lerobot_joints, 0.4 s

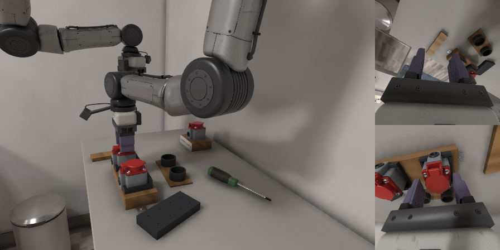R joints 0 -3 -64 87 -1 -89 -70, 197 103 105, 0 -1 -100, 71 70 0, 57. L joints 21 36 -47 111 40 -97 34, 399 200 244, 0 0 -100, -28 -96 0, 48. Torso joints 629. Base. Camera -353 -271 372, 91 30 -30, 33 -94 4
{"right_j1.pos": 0.1, "right_j2.pos": -2.8, "right_j3.pos": -63.9, "right_j4.pos": 86.6, "right_j5.pos": -1.4, "right_j6.pos": -89.4, "right_j7.pos": -70.5, "right_grip.pos": 61, "left_j1.pos": 21.1, "left_j2.pos": 36.0, "left_j3.pos": -46.6, "left_j4.pos": 110.7, "left_j5.pos": 40.1, "left_j6.pos": -97.3, "left_j7.pos": 33.7, "left_grip.pos": 51, "t1.pos": 629.1, "forward.pos": 0.0, "left.pos": 0.0, "turn_left.pos": 0.0}

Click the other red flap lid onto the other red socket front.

{"right_j1.pos": 0.0, "right_j2.pos": -2.7, "right_j3.pos": -64.0, "right_j4.pos": 87.8, "right_j5.pos": -1.5, "right_j6.pos": -90.5, "right_j7.pos": -70.5, "right_grip.pos": 61, "left_j1.pos": 21.1, "left_j2.pos": 36.0, "left_j3.pos": -46.7, "left_j4.pos": 110.6, "left_j5.pos": 40.1, "left_j6.pos": -97.3, "left_j7.pos": 33.6, "left_grip.pos": 94, "t1.pos": 629.5, "forward.pos": 0.0, "left.pos": 0.0, "turn_left.pos": 0.0}
